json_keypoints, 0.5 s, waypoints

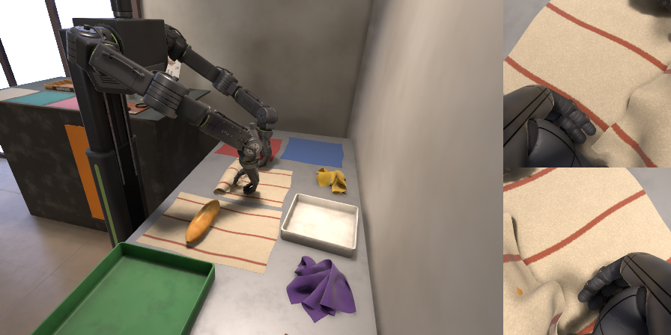R 502 -88 834, -62 -1 -79, 74 34 -58, 33, tips 13 17 104, 18 62 106, 4 62 105, -10 62 102, -23 64 92. L 500 114 834, -61 -1 -79, -75 34 58, 32, tips 13 -17 104, 17 -61 105, 3 -62 106, -10 -63 102, -23 -64 92. Base. Camera 756 -931 1383, -22 85 -48, 97 26 3
{"right": {"points": [576.0, -87.1, 928.0, 482.5, -97.0, 848.9, 521.4, -78.9, 818.2], "thumb": [12.7, 16.8, 104.2], "index": [18.0, 62.0, 105.6], "middle": [3.7, 62.2, 105.1], "ring": [-10.2, 62.4, 102.4], "little": [-22.9, 64.0, 91.6]}, "left": {"points": [573.7, 115.2, 928.7, 480.6, 123.1, 849.0, 519.6, 105.5, 818.9], "thumb": [12.7, -16.9, 104.5], "index": [17.4, -61.4, 105.3], "middle": [3.0, -62.2, 105.6], "ring": [-10.2, -62.6, 101.8], "little": [-23.4, -63.7, 91.7]}, "base": [0.0, 0.0, 0.000]}

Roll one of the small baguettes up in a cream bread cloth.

{"right": {"points": [567.1, -99.0, 972.2, 483.6, -108.5, 882.4, 526.3, -90.0, 856.6], "thumb": [12.7, 16.9, 104.2], "index": [18.0, 62.2, 105.6], "middle": [3.7, 62.3, 105.1], "ring": [-10.1, 62.5, 102.4], "little": [-23.5, 64.3, 91.8]}, "left": {"points": [571.3, 132.5, 969.5, 487.6, 143.1, 880.2, 528.2, 122.1, 855.0], "thumb": [12.8, -17.6, 104.7], "index": [17.2, -61.1, 106.1], "middle": [2.9, -62.2, 105.5], "ring": [-10.1, -62.6, 101.7], "little": [-23.3, -63.8, 91.7]}}
